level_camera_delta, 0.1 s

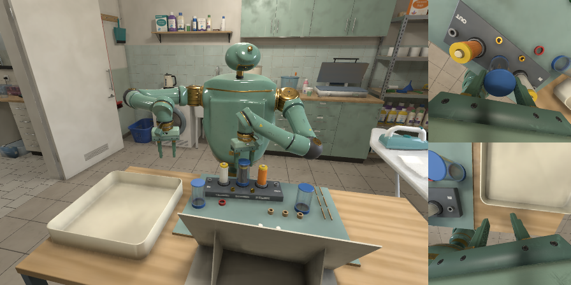R -203 433 866, 0 100 -2, -99 -1 -14, 45. L 129 474 852, 0 100 -1, -96 0 -29, 57. Base. Camera 1479, 0 40 92, 100 0 0

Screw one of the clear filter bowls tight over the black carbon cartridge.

R500500499500500500500 L499501498500500501513 B500500500
